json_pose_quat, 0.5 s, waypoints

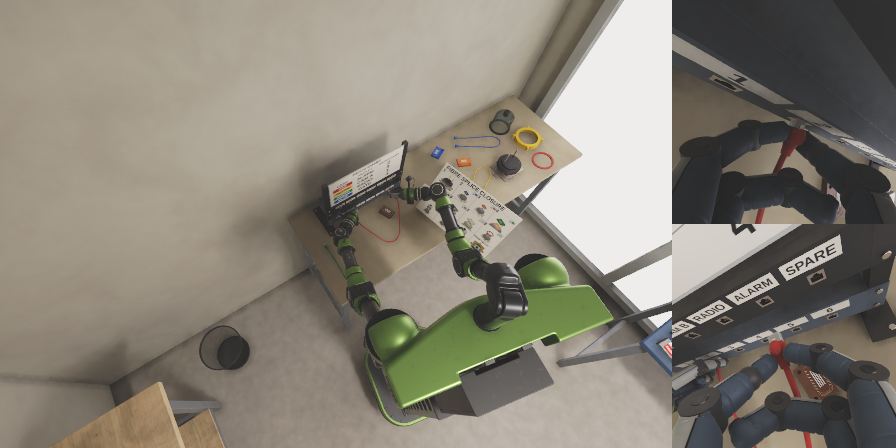R 757 -142 1026, 62 35 -70, 8 -92 -38, 0, tips 0 -14 147, 12 8 143, -12 -22 97. L 777 65 910, 55 -29 -78, 41 -72 56, 0, tips 0 15 148, 12 -4 139, -12 21 97. Base. Camera -32 371 2552, 43 -11 -89, -34 -94 -5
{"right": {"position": [0.757, -0.142, 1.026], "rotation": [0.199, -0.922, 0.025, -0.330], "gripper": 0.000, "thumb": [0.000, -0.014, 0.147], "index": [0.012, 0.008, 0.143], "middle": [-0.012, -0.022, 0.097]}, "left": {"position": [0.777, 0.065, 0.910], "rotation": [0.236, 0.899, 0.288, 0.231], "gripper": 0.000, "thumb": [0.000, 0.015, 0.148], "index": [0.012, -0.004, 0.139], "middle": [-0.012, 0.021, 0.097]}, "base": [0.000, 0.000, 0.000]}

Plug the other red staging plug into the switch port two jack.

{"right": {"position": [0.758, -0.142, 1.025], "rotation": [0.199, -0.923, 0.025, -0.329], "thumb": [0.000, 0.000, 0.142], "index": [0.012, -0.014, 0.130]}, "left": {"position": [0.777, 0.065, 0.911], "rotation": [0.241, 0.904, 0.289, 0.203], "thumb": [0.000, -0.004, 0.140], "index": [0.012, 0.020, 0.123], "middle": [-0.012, 0.022, 0.097]}}
